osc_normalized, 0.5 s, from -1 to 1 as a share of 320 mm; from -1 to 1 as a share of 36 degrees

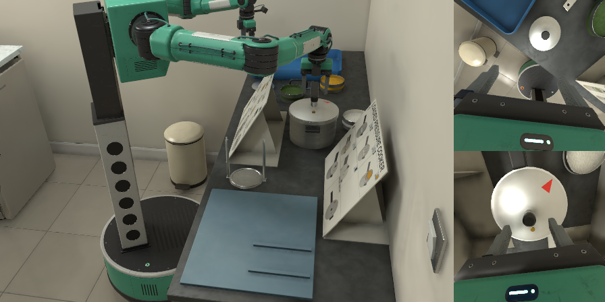R 646 -320 1072, 0 0 -100, 89 -46 0, 69. L 563 230 1075, 0 0 -100, 0 -100 0, 110. Base. Camera -87 -1772 1877, 21 81 -55, 96 -28 -5

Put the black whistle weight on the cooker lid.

[-0.115, -0.158, 0.228, 0.000, 0.000, 0.000, -0.26, 0.000, 0.000, 0.000, 0.000, 0.000, 0.000, -1.00, 0.000, 0.000, 0.000]
